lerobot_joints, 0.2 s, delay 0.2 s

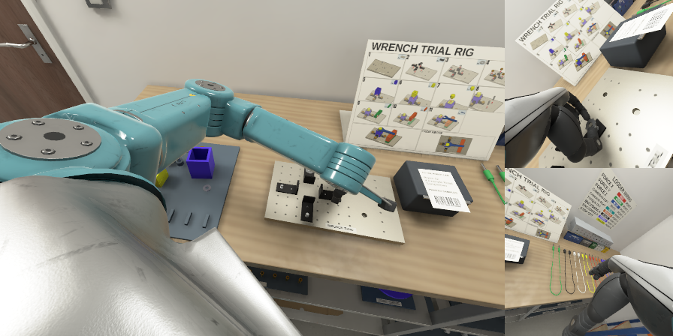R joints 144 50 -123 100 94 -65 46, 537 -279 345, 0 1 -100, 100 0 0, 96, tips 15 -12 123, 21 106 124, 4 106 125. L joints 69 38 -85 114 30 -93 98, 481 172 36, 0 0 -100, -92 -40 0, 8, tips 18 -30 107, 18 -62 108, 6 -45 65. Torso joints 346. Base. Head 50 50. Camera 105 59 518, 42 49 -76, 76 -65 0
{"right_j1.pos": 144.4, "right_j2.pos": 50.4, "right_j3.pos": -123.4, "right_j4.pos": 99.6, "right_j5.pos": 93.8, "right_j6.pos": -64.7, "right_j7.pos": 46.5, "right_grip.pos": 100, "right_thumb_x.pos": 15.0, "right_thumb_y.pos": -12.0, "right_thumb_z.pos": 123.1, "right_index_x.pos": 21.2, "right_index_y.pos": 105.6, "right_index_z.pos": 124.2, "right_middle_x.pos": 4.1, "right_middle_y.pos": 106.3, "right_middle_z.pos": 125.3, "left_j1.pos": 68.7, "left_j2.pos": 38.5, "left_j3.pos": -84.7, "left_j4.pos": 114.0, "left_j5.pos": 29.6, "left_j6.pos": -93.3, "left_j7.pos": 98.2, "left_grip.pos": 9, "left_thumb_x.pos": 17.8, "left_thumb_y.pos": -30.2, "left_thumb_z.pos": 107.1, "left_index_x.pos": 17.8, "left_index_y.pos": -61.9, "left_index_z.pos": 108.0, "left_middle_x.pos": 6.4, "left_middle_y.pos": -44.8, "left_middle_z.pos": 64.5, "t1.pos": 345.9, "forward.pos": 0.0, "left.pos": 0.0, "turn_left.pos": 0.0, "pan.pos": 49.7, "tilt.pos": 49.7}

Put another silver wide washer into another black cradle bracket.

{"right_j1.pos": 144.4, "right_j2.pos": 50.4, "right_j3.pos": -123.4, "right_j4.pos": 99.6, "right_j5.pos": 93.8, "right_j6.pos": -64.7, "right_j7.pos": 46.5, "right_grip.pos": 100, "right_thumb_x.pos": 15.0, "right_thumb_y.pos": -12.0, "right_thumb_z.pos": 123.1, "right_index_x.pos": 21.2, "right_index_y.pos": 105.6, "right_index_z.pos": 124.3, "right_middle_x.pos": 4.0, "right_middle_y.pos": 106.3, "right_middle_z.pos": 125.3, "left_j1.pos": 67.8, "left_j2.pos": 38.4, "left_j3.pos": -85.1, "left_j4.pos": 113.4, "left_j5.pos": 28.5, "left_j6.pos": -92.3, "left_j7.pos": 98.4, "left_grip.pos": 0, "left_thumb_x.pos": 18.0, "left_thumb_y.pos": -33.0, "left_thumb_z.pos": 104.7, "left_index_x.pos": 18.2, "left_index_y.pos": -57.3, "left_index_z.pos": 105.7, "left_middle_x.pos": 6.4, "left_middle_y.pos": -44.8, "left_middle_z.pos": 64.4, "t1.pos": 346.0, "forward.pos": 0.0, "left.pos": -0.2, "turn_left.pos": 0.0, "pan.pos": 49.6, "tilt.pos": 49.6}
